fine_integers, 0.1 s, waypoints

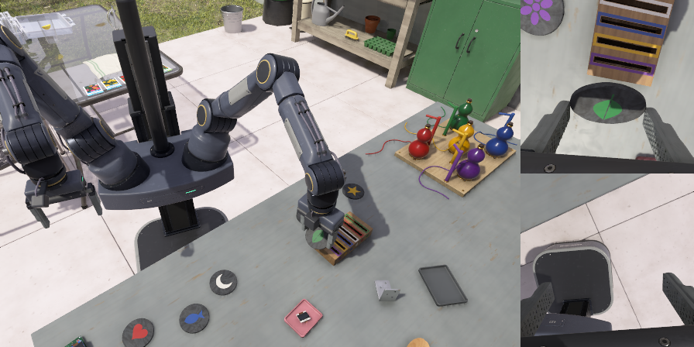R 375 -240 1009, 0 0 -100, 0 -100 0, 110. L 559 344 908, -3 7 -100, 90 44 0, 74. Base. Camera 1042 9 1663, -69 24 -68, 33 94 0
37480,-23978,100947,31415,-1,-28,11000,55888,34383,90791,-16283,-26141,-594,7357,0,0,0

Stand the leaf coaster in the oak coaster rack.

37500,-24056,100923,31422,-1,-15,11000,54418,39918,92298,-15245,-23400,-3098,6500,0,-2,1
